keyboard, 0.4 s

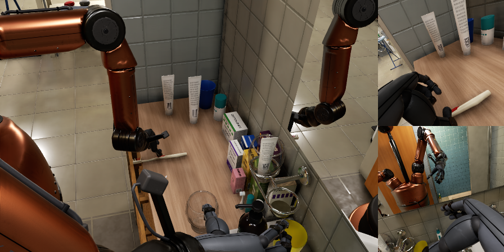R 77 392 275, 24 49 84, 96 1 -29, 81, tips 13 -10 103, 18 89 104, 3 90 105, -11 90 102. L -84 815 843, 46 88 12, 26 0 -97, 16, tips 14 -19 90, 14 -60 91, 5 -36 62, -8 -34 55. Camera 860, 1 65 76, 100 -1 0

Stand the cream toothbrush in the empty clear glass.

L> a3 f17 s2 e2
